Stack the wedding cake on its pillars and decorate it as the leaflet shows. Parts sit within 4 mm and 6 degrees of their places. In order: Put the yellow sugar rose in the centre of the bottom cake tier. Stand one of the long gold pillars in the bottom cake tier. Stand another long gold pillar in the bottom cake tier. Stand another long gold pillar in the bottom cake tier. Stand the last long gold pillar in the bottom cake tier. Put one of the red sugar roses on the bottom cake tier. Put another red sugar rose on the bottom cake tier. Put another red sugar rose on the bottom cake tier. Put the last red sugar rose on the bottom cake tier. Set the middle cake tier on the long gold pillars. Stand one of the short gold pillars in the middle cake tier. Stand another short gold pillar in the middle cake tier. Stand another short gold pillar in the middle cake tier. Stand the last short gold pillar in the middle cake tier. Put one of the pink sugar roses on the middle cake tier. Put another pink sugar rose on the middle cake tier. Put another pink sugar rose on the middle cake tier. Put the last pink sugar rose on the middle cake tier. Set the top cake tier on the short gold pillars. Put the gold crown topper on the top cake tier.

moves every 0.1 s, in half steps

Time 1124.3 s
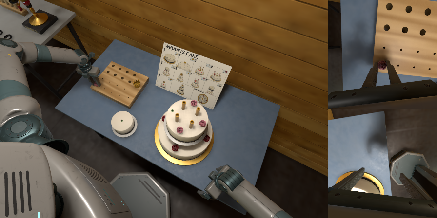C563 R543741272490599510430500428128e589634202 L377764428500600500597500476030e338637381

L499440497
L503400495
L511378488
L536376473500502500500
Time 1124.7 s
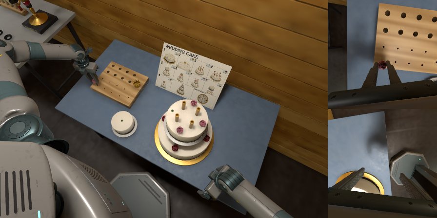C563 R543741272490599510430500428128e589634202 L378751427500600500597500476030e331633377

L561388459500504500500
L587410443500506500500
L605428434500506500500
L613440427500506500500
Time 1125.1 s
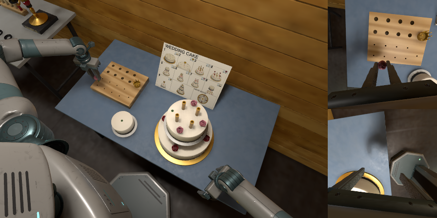C563 R543741272490599510430500428128e589634202 L390735420500600501596500474030e328631374

L616444426498508499500
L615446424497508501500e548492538
L615446424498508499500e557486542
L615446424500506500500e567484545
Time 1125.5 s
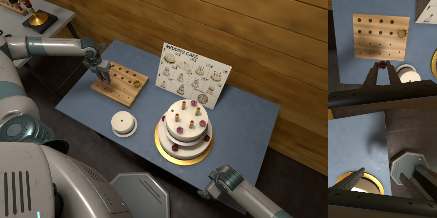C563 R543741272490599510430500428128e589634202 L409727408500600500595500470030e334630379

L617446425500506500500e573488546
L615446424498506499500e579488547
L615446424498508499500
L615446424498508499500
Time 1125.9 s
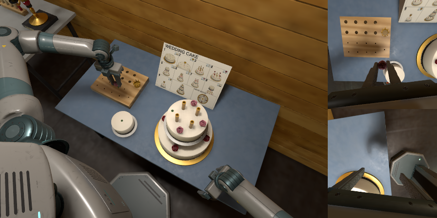C563 R543741272490599510430500428128e589634202 L428718396500600500594500466030e346627386

L615446424500508500500
L616446426500508500500
L616446426500506500500e623478540
L616446426498506499500e630472535
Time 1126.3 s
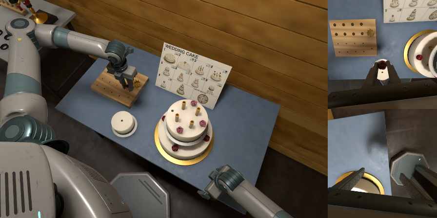C563 R543741272490599510430500428128e589634202 L447710384500600501593500462030e364625394

L614446425498506499500e631470528
L614446425498508499500e635466521
L615448424500508500500
L614446425500508500500
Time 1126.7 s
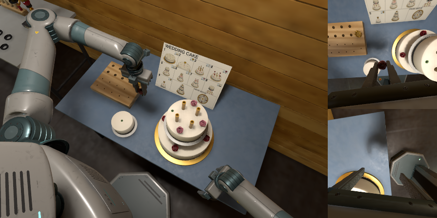C563 R543741272490599510430500428128e589634202 L465701373500600500591500459030e386619398

L615446424500506500500
L614446425499506497500
L614448425501506498500e639468483
L614452425499508497500e636468475
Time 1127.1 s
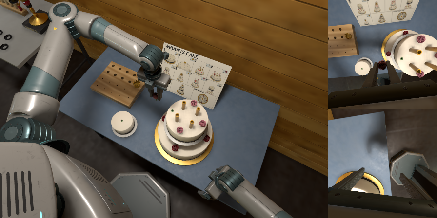C563 R543741272490599510430500428128e589634202 L484693361500600500590500456030e409614397

L610462428500508500500
L584492444
L555522463499504497500
L524530483
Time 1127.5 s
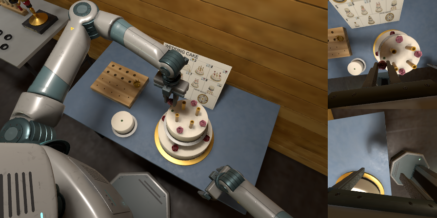C563 R543742272490599510430500428128e589634202 L500690351499600500588501452030e427612392

L505522494499502497500
L498506499
hold
hold
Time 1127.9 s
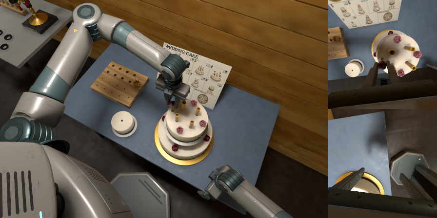C563 R543741272490599510430500428128e589634202 L501693350500600500588500452030e428614392

hold
hold
hold
L495500502
L494500504
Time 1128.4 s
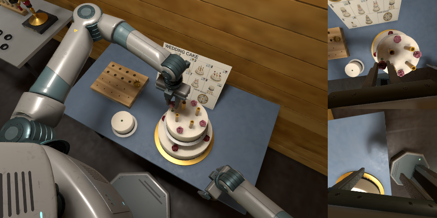C563 R543741272490599510430500428128e589634202 L501693350500600500588500452030e428614392

L495500502
hold
hold
L498508499
L498518499
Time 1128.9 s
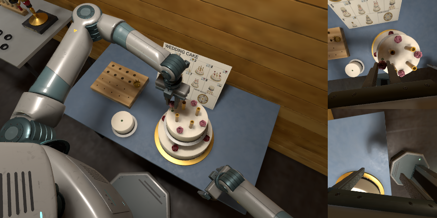C563 R543741272490599510430500428128e589634202 L501693350500600500588500452030e428614392

L498524499
L498524499
L498520499
L498518499
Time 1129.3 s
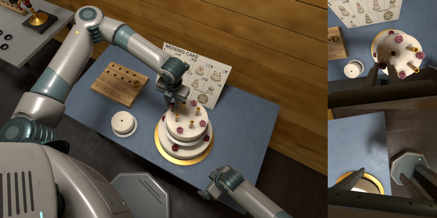C563 R543741272490599510430500428128e589634202 L501697350500600500588500452030e428616393

L498520499
L498524499
L496530500
L497534501
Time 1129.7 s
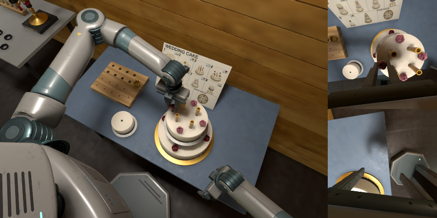C563 R543741272490599510430500428128e589634202 L501701350500600500588500452030e429619393

L497534501
L498530499
L498522499
L496514498e505504498
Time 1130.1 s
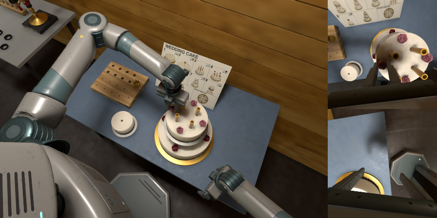C563 R543741272490599510430500428128e589634202 L501707350500600500588500452030e429622393

hold
hold
hold
hold
hold
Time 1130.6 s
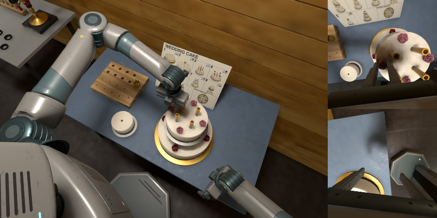C563 R543741272490599510430500428128e589633202 L501707350500600500588500452030e429622393

L498500499500500500513
hold
L498498499
hold
L497492501
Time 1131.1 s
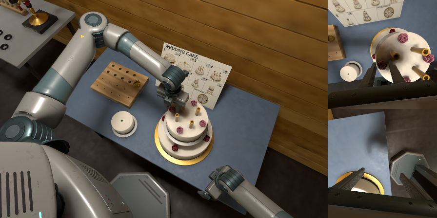C563 R543741272490599510430500428128e589633202 L501708350500600500588500452043e429622393

L497470501
L496442500
L488406501
L478386504500502500500
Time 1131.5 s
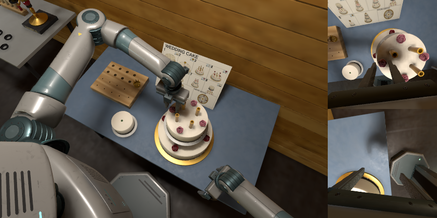C563 R543741272490599510430500428128e589633202 L501700350500600500588500452043e428618393

L453396510500510500500
L429426516501520498500
L413472521501532498500e410488519
R493498501 L410510522499540497500e410510517
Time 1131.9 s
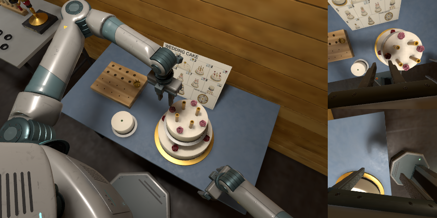C563 R543741272490599510430500428128e589634202 L492687353501600501583499444043e418611395

R470500505 L413538521499546497500
R444502510 L419552519500548496500
R407504516 L421558518500548496500
R380506520500500500472 L422560517502548496500
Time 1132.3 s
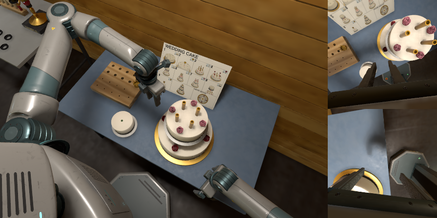C563 R536742273490599510430500428128e589636207 L478694356504600500565498424043e402616398

R363506523e485554618 L424562517502548496500
R359508527 L422562517502548496500
R358508533 L424562517500548496500
R359508539 L425562516500548496540
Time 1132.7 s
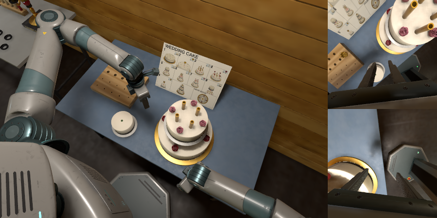C563 R514743278490599510430500428100e586646227 L466704359506600499542497409043e388623398

R362508547e440570649 L425562516502548496540
R366508553e430560651 L425560516502548496537
R370508562e419556647 L425560516502548496500
R374508568e410552638 L425560516500548496500
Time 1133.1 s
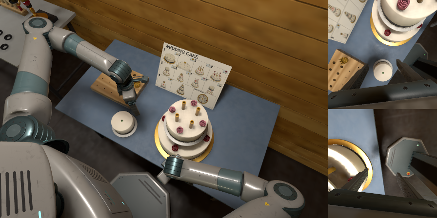C563 R492745287490599510430500428100e575657251 L454715362508600498516497401100e373628396

R378506577e405546629 L423562515500548496500
R384506583e401536620 L425560516502548496500
R390506590 L425562516502548496500
R398508596 L427560515502548496500
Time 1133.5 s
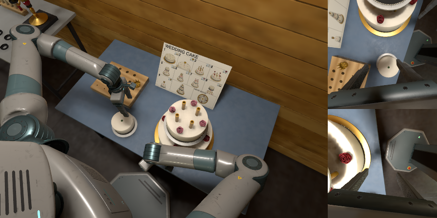C563 R473746300490599510430500428100e559664272 L442725365509599496489497401100e358632392

R403508603 L426560514502548496500
R409508609e403508585 L426560514502548496500
R415506614 L423560515502548496500
R422506618 L425560516502548496500e441502470
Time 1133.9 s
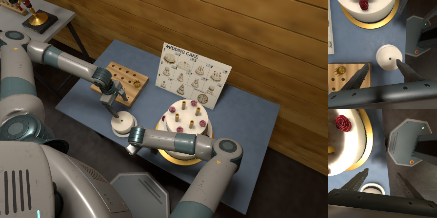C563 R457748318490599509430500428100e543666286 L429735368510599494462498408100e347634386

R426506619 L425560516500548496500
R431504618 L427560515500548496500
R441504603 L433556513502544496500
R454502582 L441546510502538496500
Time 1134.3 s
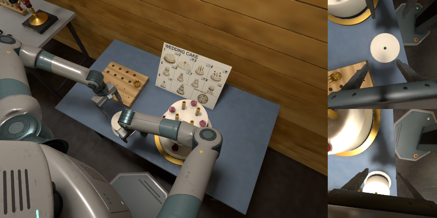C563 R446749337490599509430500428100e528666296 L417746371510599491439499421100e338635382

R472502551 L461530507
R488500523 L479514503501512498500
hold
L499498497
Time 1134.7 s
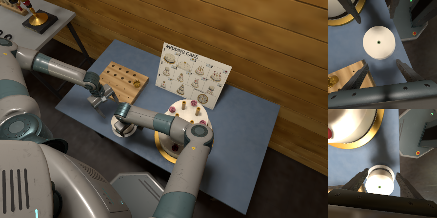C563 R442750344490599510430500428100e523666299 L412750372510599490431500428100e335635380

R501498498500500500500
hold
hold
hold
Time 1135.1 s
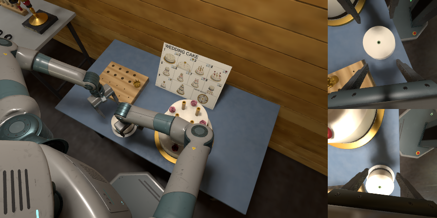C563 R442750344490599510430500428100e523666299 L412750372510599490431500428100e335635379

hold
hold
L504498496
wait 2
L502496496
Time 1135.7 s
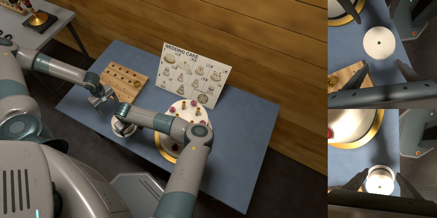C563 R442750344490599510430500428100e523666299 L413750372510599490431500428100e336635380

hold
hold
hold
R499516497 L501516498
R499534497 L501536498
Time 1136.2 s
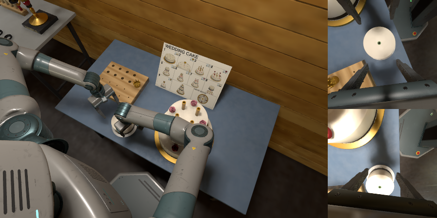C563 R442750344490599510430500428100e523666299 L413750372510599490431500428100e336635380

R499560497 L501562498
R501576498 L498578499
R501588498 L501586498e552532526
R502588496 L499586497e553534524
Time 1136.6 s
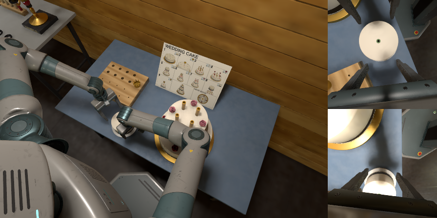C563 R442762344490599509430500428100e520673297 L413762372510599490431500428100e342639383

R499576497 L499576497e541538516
R499562497 L499562497e526540506
R499544497 L499546497e517534502
R499532497 L501532498
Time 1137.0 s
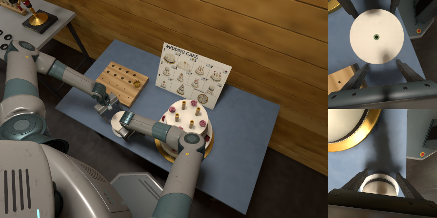C563 R442773344490599509430500428100e517679295 L413773372510599490431500428100e347645385

R497518501 L503518495
R493510505 L509510491
R488504510 L512502486
R485500512 L515500483
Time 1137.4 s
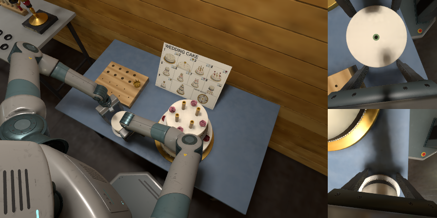C563 R441776345490599509431500428100e515681294 L414776372510599490431500428100e349647385

R485500512 L514498482
R486500511 L514498485
R486498511 L513498484
R485498512 L515498483498502499497
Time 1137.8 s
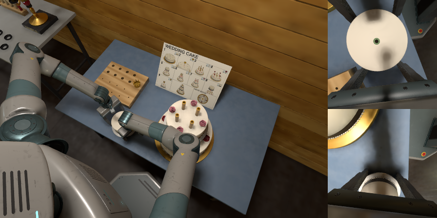C563 R440776346491599508430500428101e513680295 L415776370509599491431500428101e350648386

R485498512 L515498483498502499508
hold
R483498512
R483498512 L515498483496502496500
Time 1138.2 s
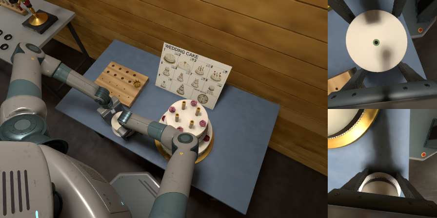C563 R440776346492599508430500428101e512680296 L415776370508599493431500428101e351649386

hold
hold
hold
R484494510506498505500 L516494486494502495500
R484490510509498509500 L517490484493502492500
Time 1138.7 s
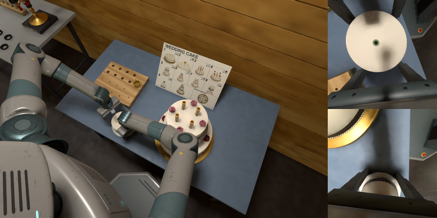C563 R440776347492599508430500428101e511680296 L415776370509599492431500428101e351649386

R486480511513498513500 L517480484488502487500
R486470511520500519500 L520470483482502482500
R488456510525500526500 L523456480477502475500
R487444507529500531500 L523448480472500470500
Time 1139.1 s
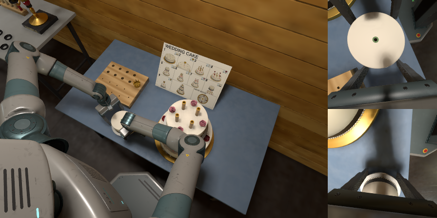C563 R440773347484597516430500428102e518681293 L416772369516597483430499428101e347646385

R490432506532498534500 L527436482470500467500
R492422507534498535500 L528426485469500464500
R494408508536498536500e586504445 L530416486469498464500
R495400506534498535500e583502443 L531406487471498465500
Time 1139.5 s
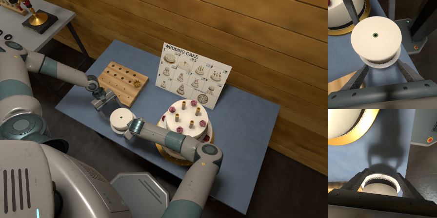C563 R441762347468589532430501428102e532682285 L418761368532589467430499429101e339641381

R497390505533498537500e577502440 L531396487471498465500
R497386505533500537500e572504438 L532390485471498465500
R498388504533500537497e563510433 L530392484469498464500
R498394504532500534500e554518433 L530398484469498464500
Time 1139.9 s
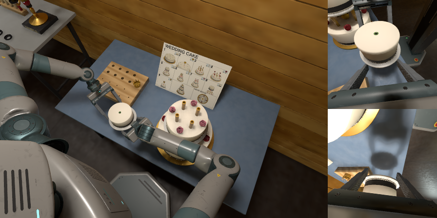C563 R443746348453575546430501428102e545682274 L421745367546575453430499429101e332637377

R497404505532498534500e542526430 L528408485469498464500
R497414505532498534500e533530431 L525418486471498465500
R496424504528500530497e524528440 L522428487475498469500
R496436503523500525500e516522454 L520438488479500476500
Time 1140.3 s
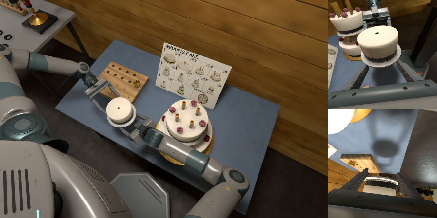C563 R443733348441558556431500428101e552686262 L424733366559558443431500428100e329636375

R498446504518500518500e512516468 L516450490484500483500
R499464502512500511500e507510481 L512466490488500487500
R497476501508500506500e502506492
L506488492
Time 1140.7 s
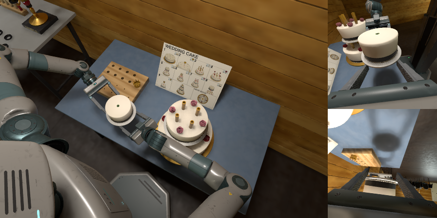C563 R444729348438551559431500428100e554688258 L425728366562551440431500428100e329636375

hold
R496492500
R499498497500500500500 L499498497500500500500
hold
hold
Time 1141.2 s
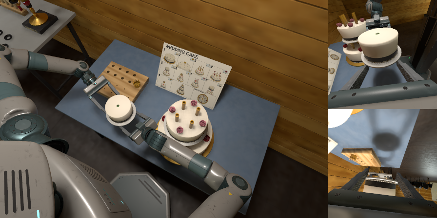C563 R444729348438551559431500428100e554688258 L425728366562551440431500428100e329636375

hold
L502496496
R501492498502500501500 L503492495
R500484500504500504500 L508486493499500497500
R498482499 L509482491497502496500
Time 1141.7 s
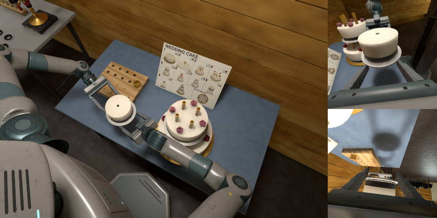C563 R444728348438551560431500428100e554688258 L425728366562551440431500428100e329636375

R498484499504500504500 L509486491
R496490500 L507490490497502496500
hold
hold
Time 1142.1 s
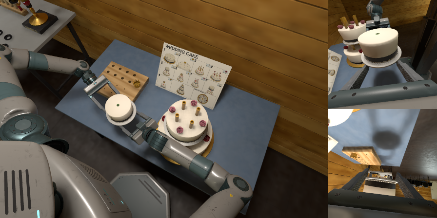C563 R444727348437549560431500428100e554689257 L426727366563549439431500428100e329636375

hold
R496484500 L504486493
R496472498 L504474493
R498452499 L505454494
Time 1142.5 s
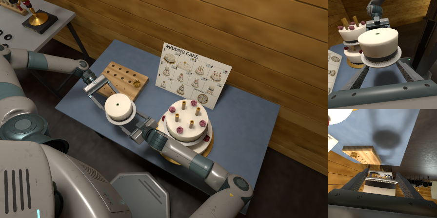C563 R444725348437549560431500428100e555688257 L426725366563549439430500428100e329636374

R501436498502500501500e512472515 L508436493
R508414497e521454520 L515416492
R517400493e532438521 L523402489
R531394491e545424514 L539394486
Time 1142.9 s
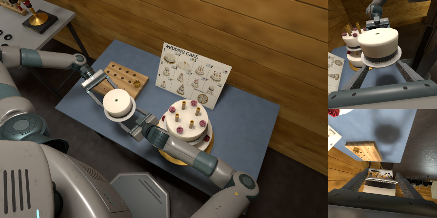C563 R446712348437549561431500428099e558682259 L428712365563549439430500428100e325632372

R548394489e555412503 L553392484
R565402486e563406487 L571400480
R579412482e568400472 L585410478
R591426479e570400455 L598426475
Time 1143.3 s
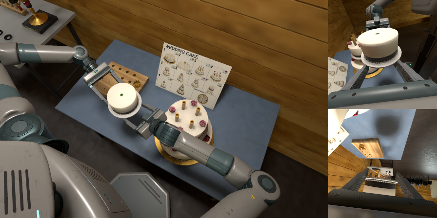C563 R457697346437549560431500428099e568668257 L439697363563549439431500428100e324630371

R600438479502502501500e570398441 L607438476
R607452478 L614452475
R611462476 L616462474
R614468475 L619468473
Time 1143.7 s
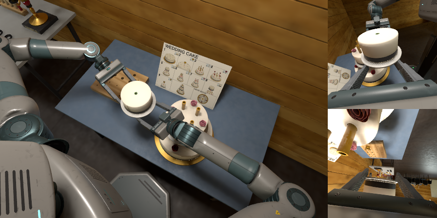C563 R474691342437549561431500428099e579651246 L457690359563549439430500428100e334632379

R611472476e543382432 L616472474
R599476478e532380445 L604476476e591506551
R583478482 L589480480500500500500
R571482484 L575482484
